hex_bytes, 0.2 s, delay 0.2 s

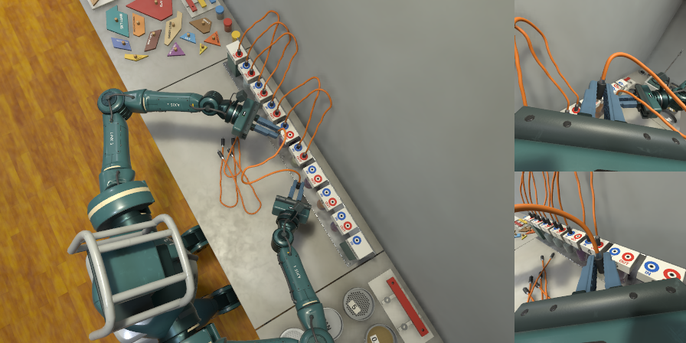R 180 1222 322, 30 33 89, 95 -6 -30, 12. L 96 1095 454, 92 14 -37, -36 -6 -93, 12. Base. Camera 1429, 4 96 29, 100 -4 0

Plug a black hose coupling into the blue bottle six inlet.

81B82E9416129428ACFEE5EE6B98B3A1989A7D8FFF800800800
